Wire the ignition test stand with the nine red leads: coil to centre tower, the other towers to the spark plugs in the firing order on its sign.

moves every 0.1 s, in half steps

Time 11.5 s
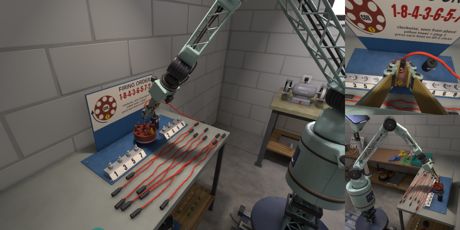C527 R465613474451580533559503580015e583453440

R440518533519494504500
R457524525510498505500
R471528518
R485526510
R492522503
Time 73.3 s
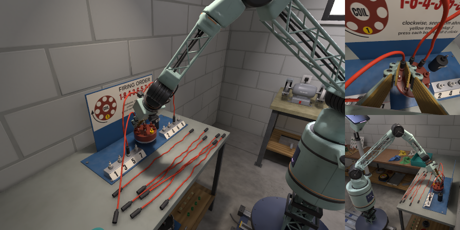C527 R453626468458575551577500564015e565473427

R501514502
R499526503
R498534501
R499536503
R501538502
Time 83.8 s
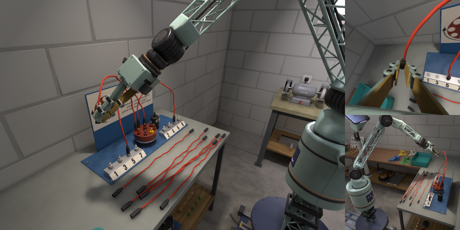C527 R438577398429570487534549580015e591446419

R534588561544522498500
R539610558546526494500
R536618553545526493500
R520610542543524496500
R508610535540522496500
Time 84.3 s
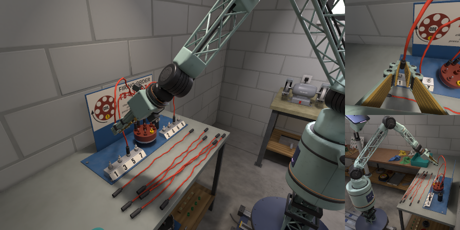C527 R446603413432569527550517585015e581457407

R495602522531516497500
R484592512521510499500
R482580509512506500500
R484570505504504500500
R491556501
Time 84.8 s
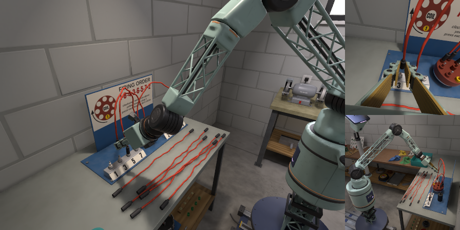C527 R443626418438564545559500581015e566478398

R494544499
R498530501500498500500
R500520500
hold
hold
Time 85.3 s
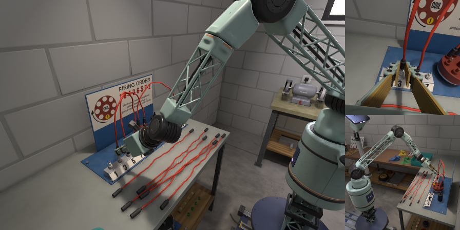C527 R442633418437564545558500581015e562483397

R500500500
hold
R500504500
R503510501501500502500
R503516501502500503500
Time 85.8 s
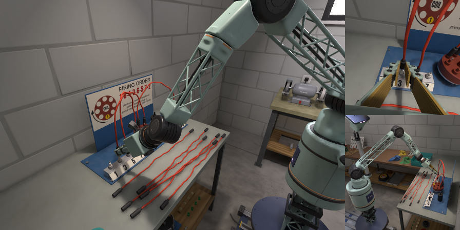C527 R443634418437564545558500581015e562484397

R500520500
R500520500
R500518500
R500514500
hold
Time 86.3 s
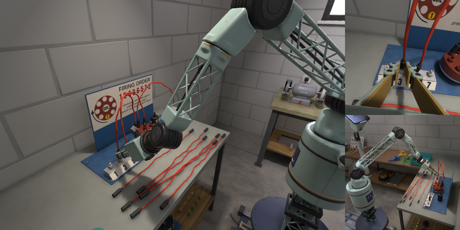C527 R443639418436562545558500581015e560488396

hold
hold
R500514500
R500526500
R500532500
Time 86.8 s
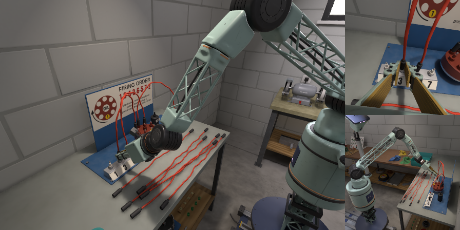C527 R443641418436562545558500581015e559489396

R500532500
R498532501
R499534503
R501536502
R501532502
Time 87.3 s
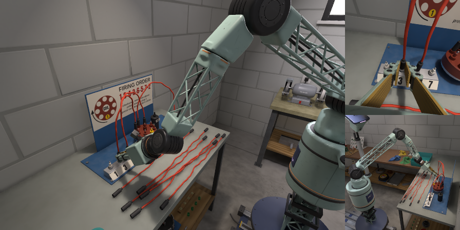C527 R443642418435560546558500581015e558491395

R500520500
R501506502
R501500502
R501496502
R500496500
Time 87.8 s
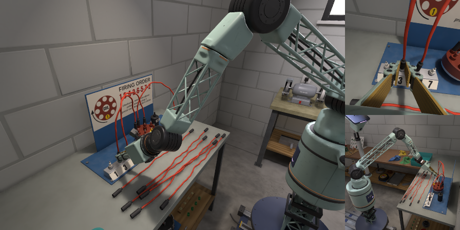C527 R443642418436563545558500582015e559490396

hold
R500502500
R502508499
hold
R500508500
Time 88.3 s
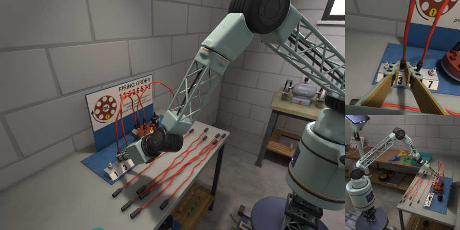C527 R443642418435561545558501582015e558490396

hold
hold
R500500500500500500500
hold
hold
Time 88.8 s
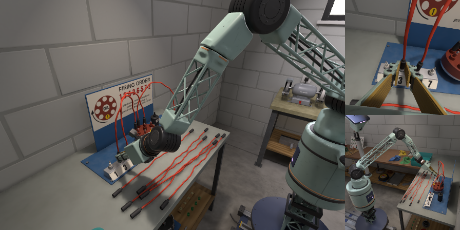C527 R442642418439564547560499580015e558490395

hold
hold
hold
hold
hold
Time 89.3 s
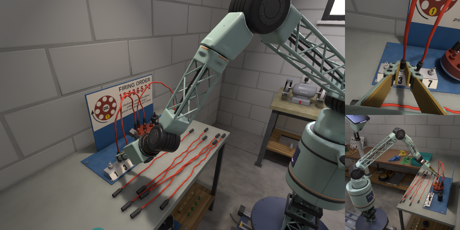C527 R443642418437562546559500581015e558490395

R500500500500502496500
hold
R500500500
hold
hold
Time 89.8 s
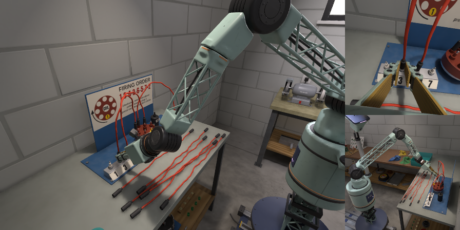C527 R443642418436562546559500581015e558490396

hold
hold
hold
R500500500500500500511
hold
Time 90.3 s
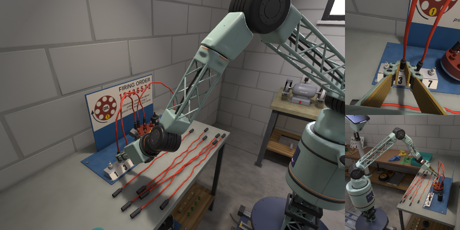C527 R443642418438563546559499581016e559490395

hold
hold
R507494496501498502500
R520480487501496502500
R533468477494498502500
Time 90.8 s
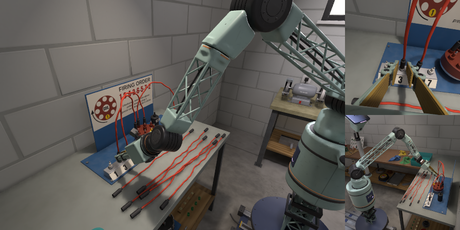C527 R443641417437563546559499581027e560488395

R535464473479506501500
R532470475467512500500
R520478480458514501500
R514488484452516500500
R512494485450518499500
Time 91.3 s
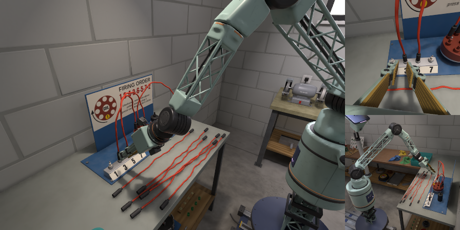C527 R451633410439573531566524571027e568474400

R512494485450520496500
R510498486450520496500
R508502486450520496500
R510506489451520493500
R507506488451520493500
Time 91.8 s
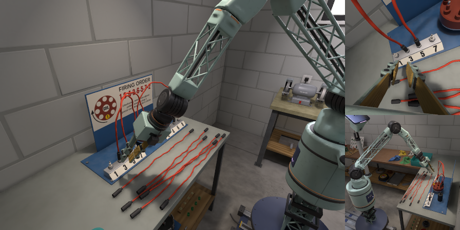C527 R454633406445583508578548540027e570468410

R505508490451520493500
R506512491450520492500
R504512491451520491500
R503512493451522491500
R503514493452522488500
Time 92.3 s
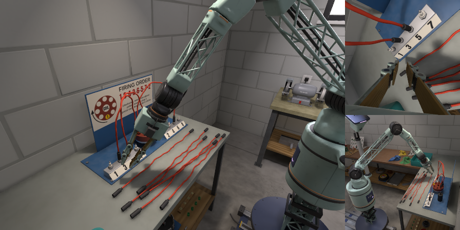C527 R455635403450585483586551501027e568469422

R501516494452520488500
R501516494452520488500
R500514496452522488500
R501516497453520485500
R501518497453518485500
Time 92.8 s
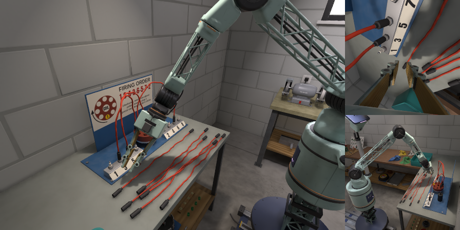C527 R456639401454578458587532464027e562476435

R501518497452518483500
R501522494454518484500
R504528491459516484500
R504524491468510487500
R501514494481504493500
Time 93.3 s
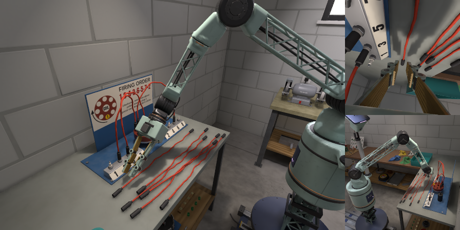C527 R456645399457566439583502444027e555489445

hold
hold
hold
hold
R487508483
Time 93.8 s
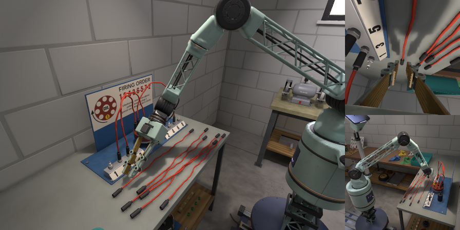C527 R457645399457564437583500444027e554490446

R474514462
R467520452
R470518457
R475524464
R481526470499500503500
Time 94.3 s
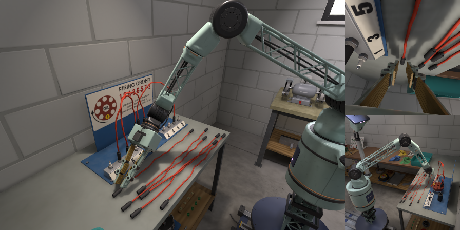C527 R449651388458565436583499444027e550498439

R487522480
R492522491
R495516496
R498508497500500500473
hold
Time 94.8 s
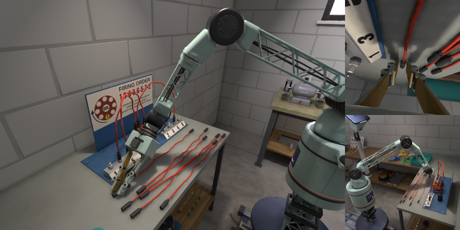C527 R447655385458564436583500445026e548502437

R500502500
hold
hold
hold
hold
hold
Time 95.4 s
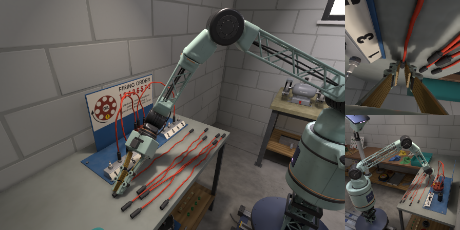C527 R447655385458564436583500445015e548503436

R501476502501500502500
R502450503502500503500
R505426508510494508500
R511420517519488512500
R519420530529482515500
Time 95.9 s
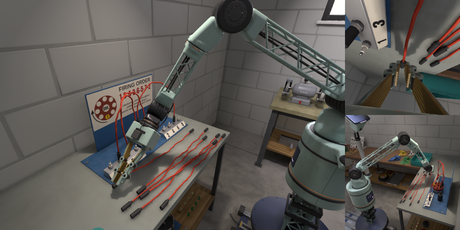C527 R448642387455565439585509448015e554490436

R526430545537478517500
R530448554541476516500
R536460560543476515500
R538470564545476514500
R539474565545476512500
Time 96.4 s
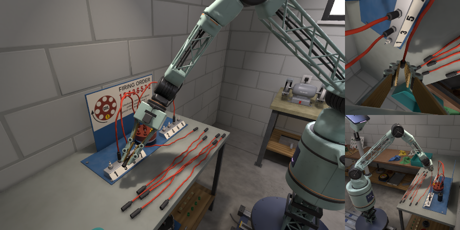C527 R457628401454577455589539476015e568469437

R539478565545474512500
R539478565545474512500
R538480564544474510500
R540478562545474507500
R540480562545472507500
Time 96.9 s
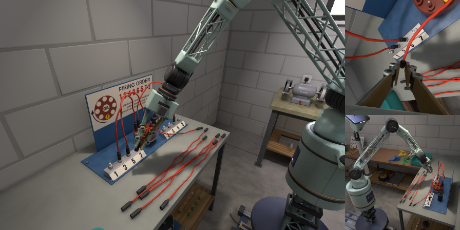C527 R467621419453585476584551516015e579456436

R541482561545472507500
R541484564545472507500
R542484563544472505500
R545484564545472504500
R545488564545472504500
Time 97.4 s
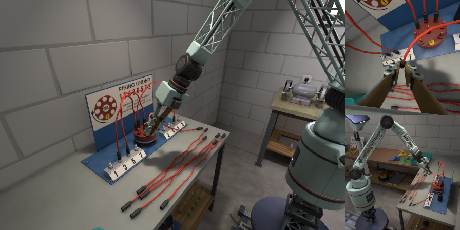C527 R477614436450587496570543557015e590446436

R544494569544472503500
R529496572543472504500
R520520573543472501500
R480516562544468503500
R450530548539474506500
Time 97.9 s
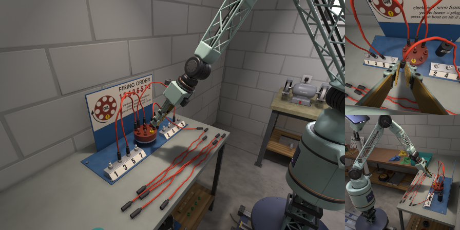C527 R481613453445583514547517586015e592445438

R438532533534476505500
R433530521526484507500
R436522519517492508500
R449512516509496506500
R456510513
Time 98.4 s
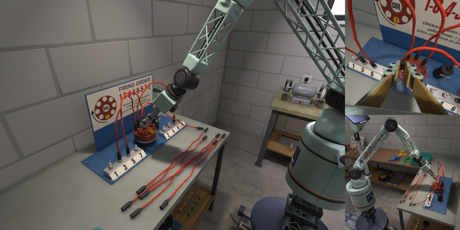C527 R465620460441577522535500594015e580456438

R466504510
R477504508
hold
R496500500
R500500500501500502500
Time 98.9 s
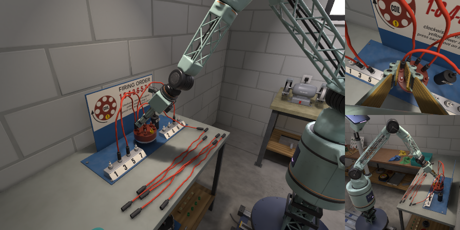C527 R460621462440577522535500594015e577458439

R500500500
hold
hold
hold
R500508500503500501500
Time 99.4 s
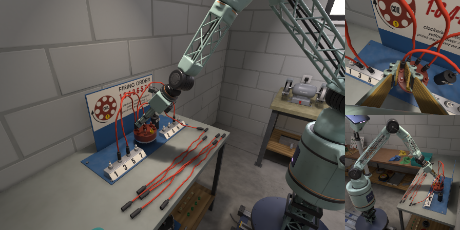C527 R460621462439576522535500594015e577458439

R500516500504500502500
R499520498
R500516500
R500516500
R500516500
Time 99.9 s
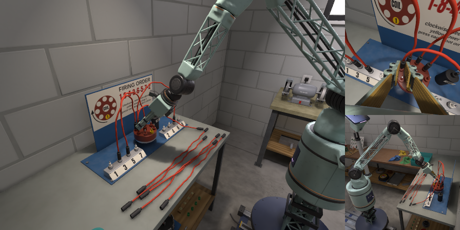C527 R460625462439575524535499594015e574461438

R500510500
hold
hold
hold
hold
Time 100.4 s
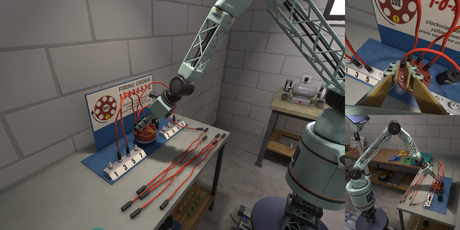C527 R460626462438575524535499594015e574462439

hold
R498514501
R500526500
R499532503
R501532502
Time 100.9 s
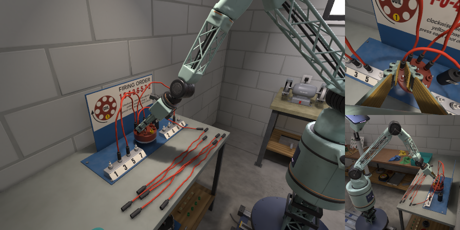C527 R460628462437574524535499594015e572464438

R499534503
R501536502
R499536503
R499534503
R499522503
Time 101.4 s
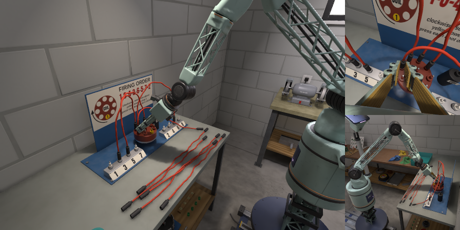C527 R460629462436573524535499594015e571465438

R499508503
R499502503
R501498502
hold
hold
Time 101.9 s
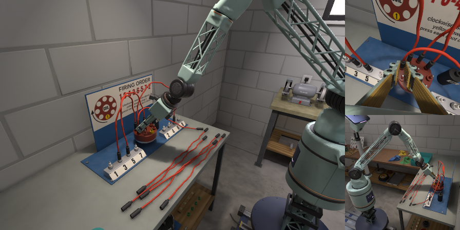C527 R460629462439576523535499594015e572464439

R498504501
R500508500
R501510502
R499508503
hold
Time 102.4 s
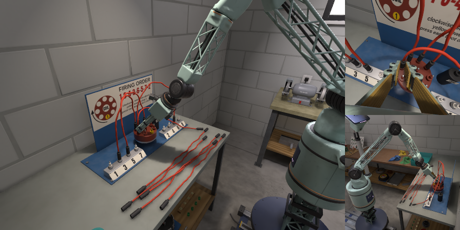C527 R460629462438575524535499594015e572464438

hold
hold
hold
hold
hold
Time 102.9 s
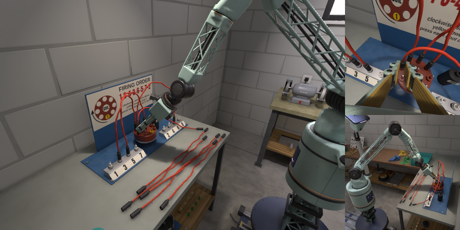C527 R460629462438575523535499594015e572464439

R500500500500500500500
hold
hold
hold
hold
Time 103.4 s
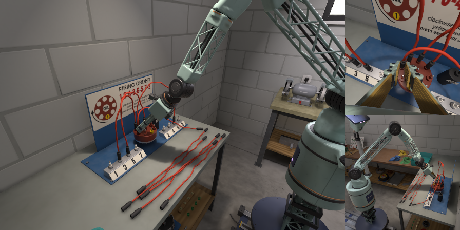C527 R460629462438575523535500594015e572464439

hold
hold
hold
R499502498500500504511
hold
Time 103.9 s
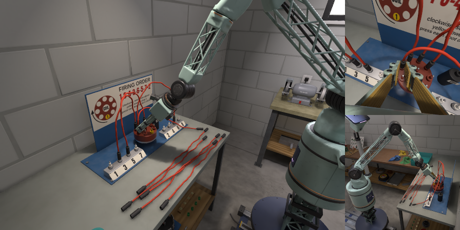C527 R460629462437574523535500594015e572464439

R499500498500500500500
hold
hold
R500502500
R504496500501500497500
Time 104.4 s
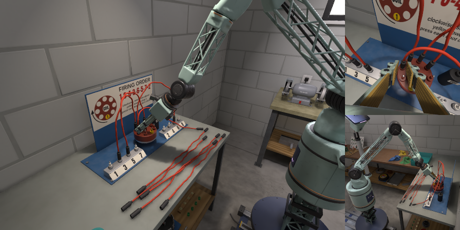C527 R460629462437574523535500594027e572464439

R518478495
R533456488501500497500
R548438482498498497500
R558432472493492493500
R578436462488484484500
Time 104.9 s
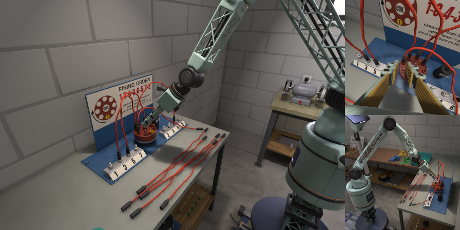C527 R472615456439577519531501595027e584452437

R592454465483478473500
R599488496479476463500
R598520535479480459500
R589540569481484455500
R581546586485486450500
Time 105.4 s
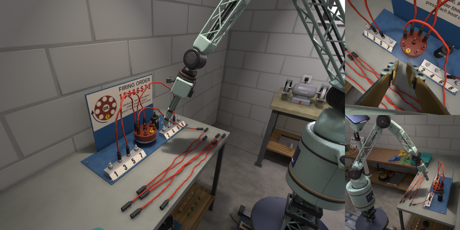C527 R497616462466594497515509598027e596442449

R572548594488486448500
R569548594493486448500
R568548592497486447500
R566548589502486447500
R561548585506486446500
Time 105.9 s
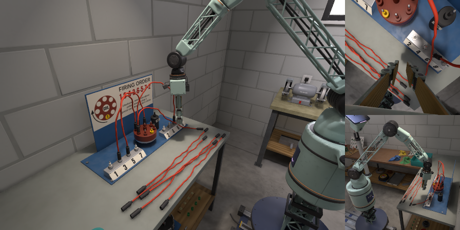C527 R515628486512599490506510599027e584457468

R559546581508486445500
R556544576511488446500
R552544571513490449500
R550540563512494459500
R546536558510496467500
